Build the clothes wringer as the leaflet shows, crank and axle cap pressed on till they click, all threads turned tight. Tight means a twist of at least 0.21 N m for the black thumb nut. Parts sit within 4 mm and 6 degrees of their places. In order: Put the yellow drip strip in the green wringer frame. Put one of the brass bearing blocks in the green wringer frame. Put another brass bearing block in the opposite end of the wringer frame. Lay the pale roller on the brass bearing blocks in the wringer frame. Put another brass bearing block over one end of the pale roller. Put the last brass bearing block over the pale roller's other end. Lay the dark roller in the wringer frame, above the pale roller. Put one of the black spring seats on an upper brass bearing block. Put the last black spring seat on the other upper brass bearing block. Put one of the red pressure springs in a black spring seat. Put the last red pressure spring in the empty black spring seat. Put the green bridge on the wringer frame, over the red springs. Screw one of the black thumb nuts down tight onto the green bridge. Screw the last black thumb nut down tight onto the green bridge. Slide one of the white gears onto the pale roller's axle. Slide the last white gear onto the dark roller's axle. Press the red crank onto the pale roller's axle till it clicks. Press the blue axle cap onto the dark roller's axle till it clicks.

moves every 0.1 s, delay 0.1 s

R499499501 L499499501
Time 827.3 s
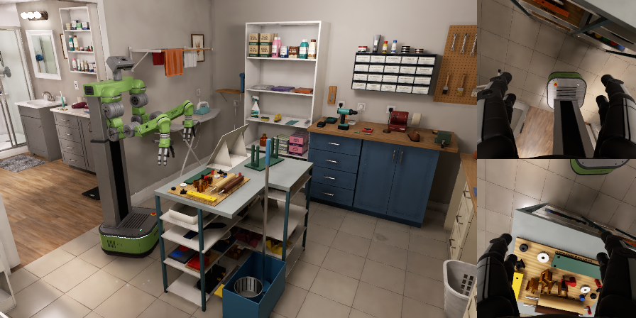C521 R385686726500600500516500599126t518426647i518574647m482574647r482426647e321646764 L404686848500600500484500401126t518574647i518426647m482426647r482574647e335651871

L502496500499500496500
L507491498498499491500
L516483495497498482500
L525474492496497471500
L532468489495496463500
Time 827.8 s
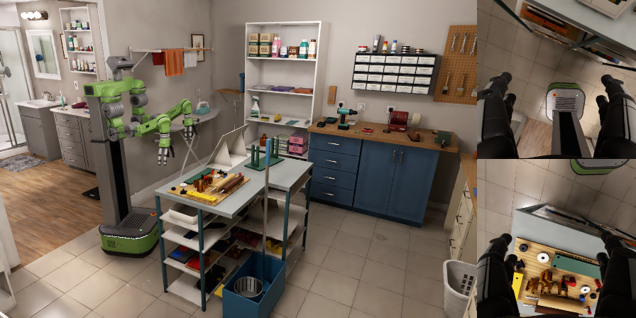C521 R385686726500600500516500599126t518426647i518574647m482574647r482426647e321646764 L411679846524597497486500401126t518574647i518426647m482426647r482574647e334659871

Re501499500 L535465488495496460500e490536495
L536464488495496459500
L535465487496496459500
L529470489497496466500
L520479493497498476500
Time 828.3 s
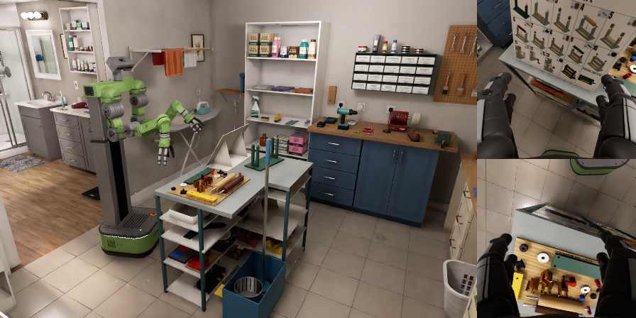C521 R385686726500600500516500599126t518426647i518574647m482574647r482426647e321646764 L431662840579561496494500400126t518574647i518426647m482426647r482574647e330676868

L511488497498499486500
L504495499
hold
L499499501500500499500
hold
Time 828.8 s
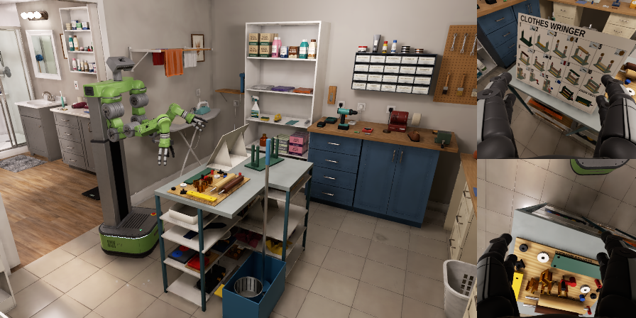C521 R385686726500600500516500599126t518426647i518574647m482574647r482426647e321646764 L434659839586550495495500400126t518574647i518426647m482426647r482574647e329678868

hold
R502499499 L498502505500501501500
R507499496 L496508511501501503500
R518499490 L494519521501503506500
R529499484 L491531531501505510500
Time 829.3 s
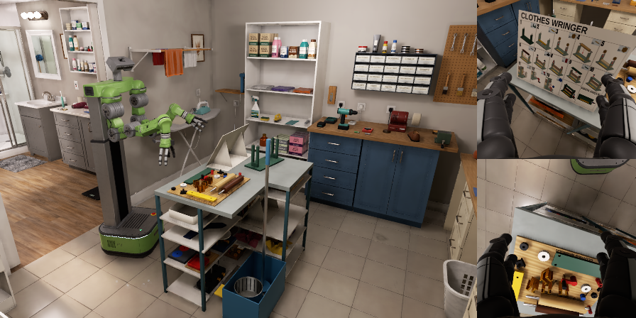C521 R388686724500600500516500599126t518426647i518574647m482574647r482426647e325645761 L432662843584554494493500400126t518574647i518426647m482426647r482574647e327679871

R536499480 L489538538501506513500
R539499478 L488539540501505514500
R532499481 L490533534501504512500
R521498487 L492523524501503508500
R510498494 L495512513501502504500
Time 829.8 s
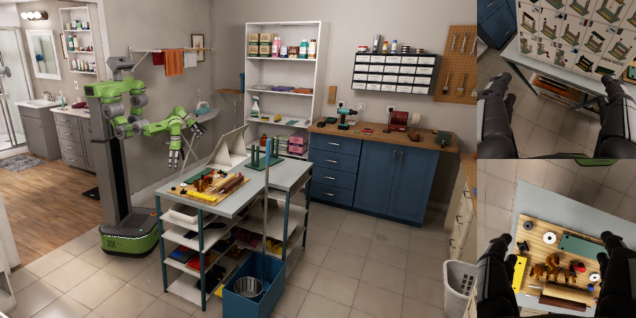C521 R405686714499600501516499599126t518426647i518574647m482574647r482426647e340639752 L428680859571570488484499401126t518574647i518426647m482426647r482574647e322682879

R503498498 L497504506
L498500502
hold
hold
hold
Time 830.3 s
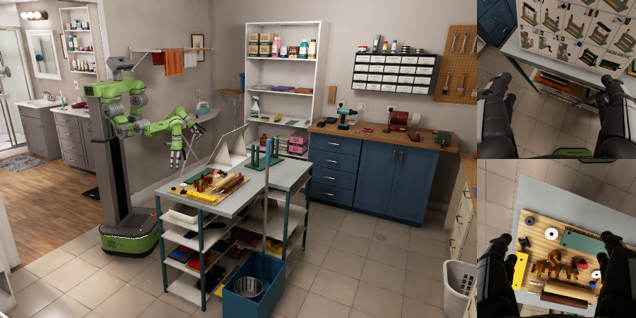C521 R406686714500600500516500599126t518426647i518574647m482574647r482426647e341639752 L427681861570570488483500401126t518574647i518426647m482426647r482574647e321682879

hold
R498498502
hold
R499499502
L499499501
hold
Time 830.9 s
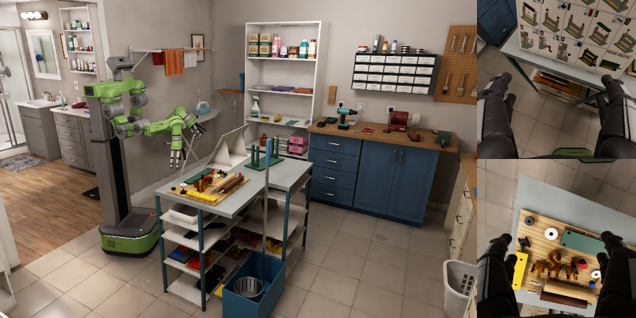C521 R406686714500600500516500599126t518426647i518574647m482574647r482426647e341639752 L427681861570571488483500401126t518574647i518426647m482426647r482574647e321682879

hold
B505502502
B513505505
B523509509
L503503502500500501500 B532513512
B540516515
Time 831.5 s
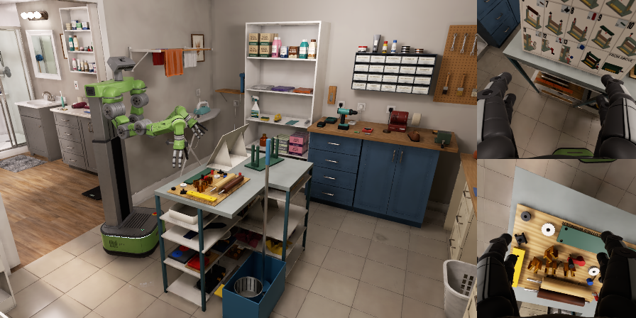C521 R412685716500600500515500599126t518426647i518574647m482574647r482426647e347639754 L430681863570570489485500401126t518574647i518426647m482426647r482574647e326682881

B545518518
B549520520
L498498501 B552522520
B554522520
B553522521
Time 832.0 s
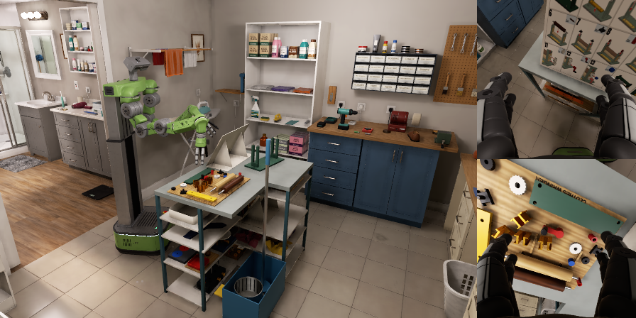C521 R449686734500600500508500600126t518426647i518574647m482574647r482426647e384639768 L457681881570571494492500400126t518574647i518426647m482426647r482574647e353682893

B551521521
B548520519
B543517517
B536515514
B529512511
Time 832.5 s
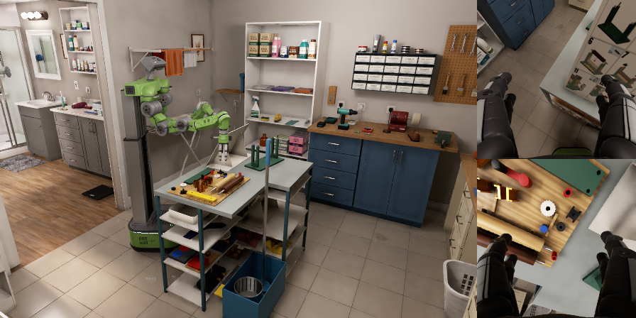C521 R482686753500600500501500600126t518426647i518574647m482574647r482426647e413639782 L480682901570571499499500400126t518574647i518426647m482426647r482574647e374682904

B521508508
B511504505
hold
hold
hold
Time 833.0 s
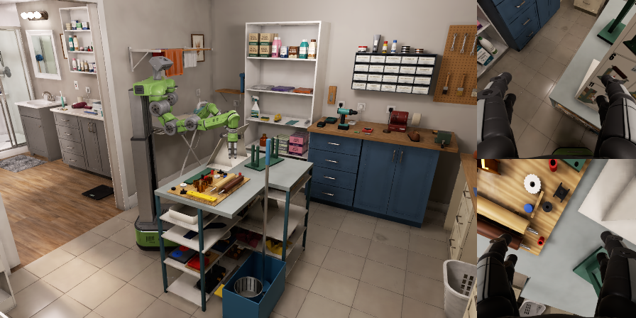C521 R492686759500600500499500600126t518426647i518574647m482574647r482426647e420639785 L486682907570571500501500400126t518574647i518426647m482426647r482574647e378682907

hold
hold
hold
hold
hold
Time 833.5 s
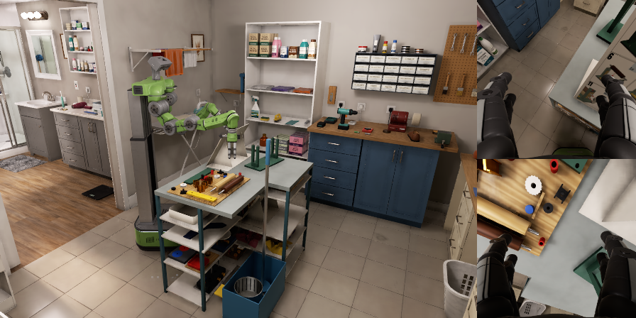C521 R491686759500600500499500600126t518426647i518574647m482574647r482426647e420639785 L486682907570571500501500400126t518574647i518426647m482426647r482574647e379682907

hold
hold
R495501493500501499500t500503500i500498500m500498500r500502500
R491503483500503498500t500508500i500492500m500492500r500508500
R483507467500506495500t500512500i500488500m500488500r500512500
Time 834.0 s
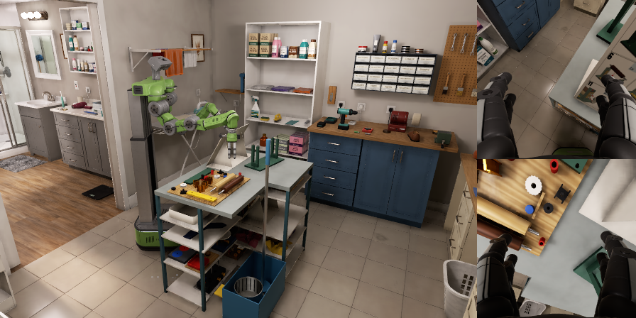C521 R490686757501600500500500600126t518428647i518572647m482572647r482428647e418640784 L486681907571571500501500400126t518574647i518426647m482426647r482574647e379682907

R476510454499508493500t500510500i500489500m500489500r500511500
R472512445499509492500t500508500i500489500m500489500r500510500
R471513442499509492500t500506500i500489500m500489500r500511500
R471514442499509492500t500505500i500489500m500489500r500511500
R471514442498510492500t500505500i500489500m500489500r500511500
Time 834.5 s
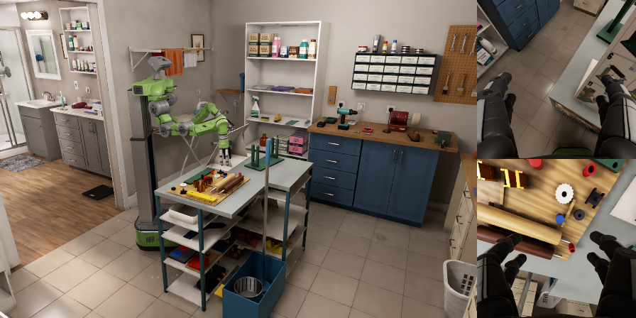C521 R480691734512599499513500599098t518442647i518556647m482556647r482444647e409648775 L485681907571571500501500400126t518574647i518426647m482426647r482574647e379682907

R471513442497510492500t500507500i500489500m500489500r500511500
R471512442497510492500t500508500i500489500m500489500r500511500
R471513443497510492500t500509500i500489500m500489500r500511500
R471513443497510492500t500509500i500495500m500495500r500510500
R472512443496510492500t500509500i500495500m500495500r500505500
